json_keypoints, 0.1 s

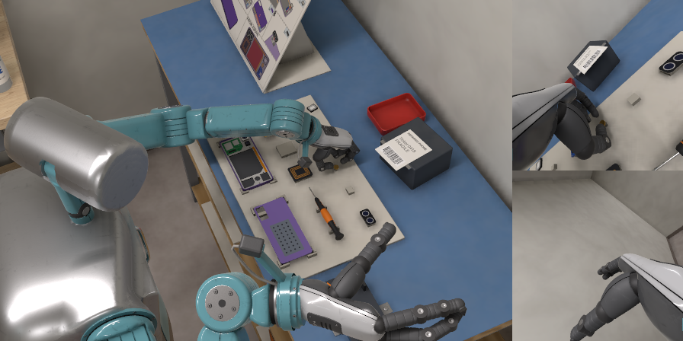R 439 -427 600, 98 15 15, 15 -99 -4, 96, tips 15 -12 123, 21 106 124, 4 106 125. L 631 172 21, 0 0 -100, -100 0 0, 8, tips 17 -31 106, 18 -63 108, 7 -43 74. Base. Camera 171 -765 1305, 17 61 -78, 92 -38 -9
{"right": {"points": [321.8, -444.1, 582.4, 430.3, -369.2, 602.6, 448.2, -483.8, 597.6], "thumb": [15.0, -12.0, 123.1], "index": [21.2, 105.6, 124.3], "middle": [4.0, 106.3, 125.3]}, "left": {"points": [630.7, 171.6, 140.8, 616.8, 171.9, 20.8, 644.5, 171.8, 20.8], "thumb": [17.5, -30.6, 106.5], "index": [18.0, -63.3, 108.0], "middle": [6.5, -43.4, 73.8]}, "base": [0.0, 0.0, 0.000]}

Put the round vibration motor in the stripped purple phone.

{"right": {"points": [321.9, -444.1, 582.3, 430.3, -369.3, 602.6, 448.2, -483.8, 597.5]}, "left": {"points": [630.6, 171.6, 133.8, 616.8, 171.9, 13.8, 644.5, 171.8, 13.8], "thumb": [17.6, -30.4, 106.5], "index": [18.0, -63.4, 108.0], "middle": [6.5, -43.4, 73.9]}}
